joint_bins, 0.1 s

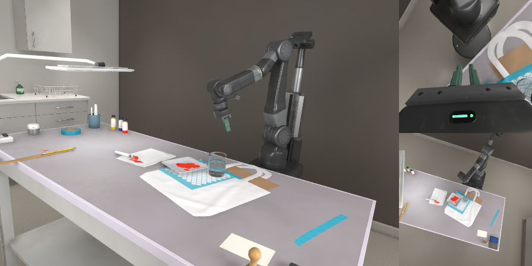R joints 25 14 100 -1 89 19, 279 -180 165, -38 15 -91, 66 74 -15, 16. Torso joints 453. Camera 1458 490 450, -79 -57 -23, -59 80 7

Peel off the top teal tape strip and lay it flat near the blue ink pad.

133 129 127 135 127 134 37 128
